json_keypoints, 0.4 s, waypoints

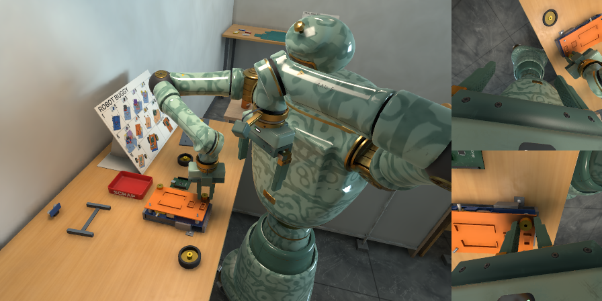R 332 -115 79, 1 0 -100, -87 49 0, 27. L 333 102 350, 0 0 -100, 0 -100 0, 110. Base. Camera 682 445 728, -49 -66 -57, -84 54 9
{"right": {"points": [331.0, -115.6, 199.4, 352.4, -126.7, 79.5, 310.9, -103.5, 79.3]}, "left": {"points": [333.4, 102.3, 469.9, 333.3, 37.4, 349.9, 333.2, 167.4, 349.9]}, "base": [0.0, 0.0, 0.000]}

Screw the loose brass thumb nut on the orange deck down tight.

{"right": {"points": [331.4, -115.9, 199.5, 352.6, -104.3, 79.5, 310.3, -125.8, 79.4]}, "left": {"points": [333.2, 102.3, 469.9, 333.2, 37.4, 349.9, 333.1, 167.4, 350.0]}}
